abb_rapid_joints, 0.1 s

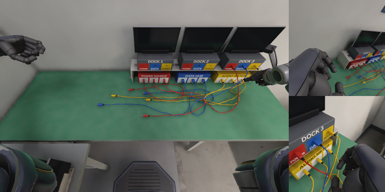R joints 84 79 -84 88 49 -62 89, 532 -533 969, 44 19 -88, 35 -94 -3, 8, tips 17 30 107, 18 64 108, 6 43 74, -10 41 66, -22 39 59. L joints 66 72 -35 61 107 -103 8, 479 384 1140, -16 -81 -56, -98 19 1, 12, tips 18 -28 107, 17 -66 108, 6 -43 74, -10 -40 66, -21 -39 59. Torso joints 556. Base. Head 0 54. Camera 106 0 1408, 59 0 -81, 0 -100 0
T_ROB_R: MoveAbsJ [84.1,78.7,-84.0,88.1,48.7,-62.0,88.5], vmax, fine, tool0;
T_ROB_R: g_MoveTo 7.9;
T_ROB_R: Set_thumb [17.4,30.5,106.8];
T_ROB_R: Set_index [17.9,63.6,107.8];
T_ROB_R: Set_middle [6.1,43.2,74.0];
T_ROB_R: Set_ring [-9.9,40.8,65.8];
T_ROB_R: Set_little [-21.6,39.2,59.3];
T_ROB_L: MoveAbsJ [66.4,72.2,-34.7,61.4,106.7,-103.0,8.5], vmax, fine, tool0;
T_ROB_L: g_MoveTo 11.7;
T_ROB_L: Set_thumb [17.7,-27.9,106.8];
T_ROB_L: Set_index [17.4,-65.8,107.8];
T_ROB_L: Set_middle [6.3,-43.5,74.0];
T_ROB_L: Set_ring [-10.2,-39.7,65.8];
T_ROB_L: Set_little [-21.5,-39.1,59.4];
Set_torso [556.0];
Set_base [0.0,0.0,0.0];
Set_head [0.1,54.0];

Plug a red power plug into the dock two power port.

T_ROB_R: MoveAbsJ [87.7,77.3,-86.3,96.8,49.9,-60.2,85.3], vmax, fine, tool0;
T_ROB_R: Set_thumb [17.6,30.5,106.9];
T_ROB_R: Set_index [18.0,63.5,107.5];
T_ROB_R: Set_middle [6.3,43.5,73.9];
T_ROB_R: Set_ring [-9.9,39.9,66.2];
T_ROB_R: Set_little [-21.3,39.3,59.3];
T_ROB_L: Set_thumb [17.7,-28.0,107.3];
T_ROB_L: Set_index [17.9,-66.1,107.8];
T_ROB_L: Set_middle [6.3,-43.6,74.3];
T_ROB_L: Set_ring [-10.4,-39.8,66.0];
T_ROB_L: Set_little [-21.0,-39.6,58.5];
Set_head [-0.1,53.8];
